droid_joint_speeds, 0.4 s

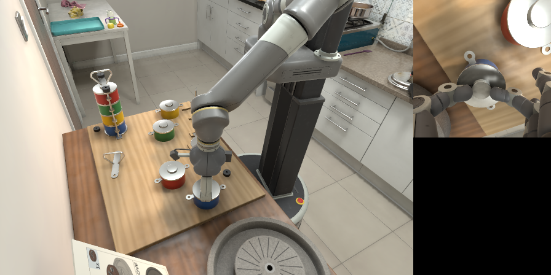R joints -82 63 -46 97 44 55 100, 439 421 70, 1 -1 -100, -27 -96 0, 26, tips 0 -27 156, 30 95 176, 0 22 158, -30 103 173. Torso joints 856. Base. Camera 569 918 701, -19 -74 -64, -97 24 1

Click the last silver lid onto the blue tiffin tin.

[0.01, 0.01, 0.01, -0.02, 0.00, 0.00, 0.00, 0.92, 0.000, 0.000, 0.000, 0.000, 0.000, 0.000, 0.000, 0.000, 0.000, 0.000, 0.000, 0.000, -0.001, 0.000, 0.000, 0.000]
